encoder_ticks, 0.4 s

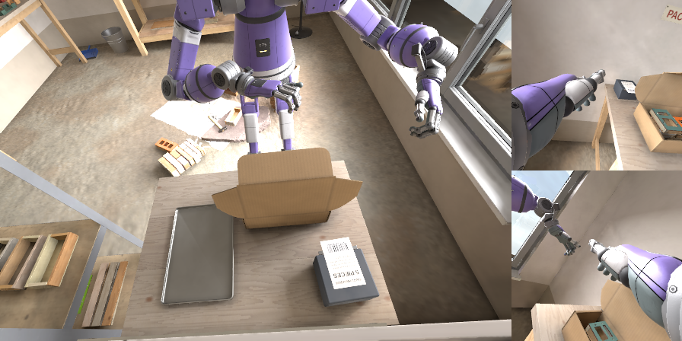R joints 27 33 -41 139 27 -41 8, 358 54 224, 38 54 -75, 43 61 66, 0, tips 64 97 78, 23 83 106, 5 89 114, -13 82 108. L joints 1 47 28 108 83 -55 19, 435 364 191, 24 -66 -71, -96 -26 -9, 0, tips 65 -96 79, 23 -81 105, 5 -84 111, -13 -79 106. Torso joints 497. Base. Camera 896 -21 690, -58 -6 -81, 5 99 -10
2355,2423,1587,3625,2353,1584,2144,0,64,97,78,23,83,106,5,89,114,-13,82,108,2058,2584,2362,3274,2994,1417,2259,0,65,-96,79,23,-81,105,5,-84,111,-13,-79,106,497,0,0,2048

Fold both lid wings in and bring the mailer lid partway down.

2350,2443,1610,3606,2396,1624,2161,0,65,96,79,23,81,105,5,84,111,-13,79,106,2082,2581,2339,3262,2997,1423,2271,0,65,-96,79,23,-81,105,4,-84,111,-13,-79,106,497,0,0,2048
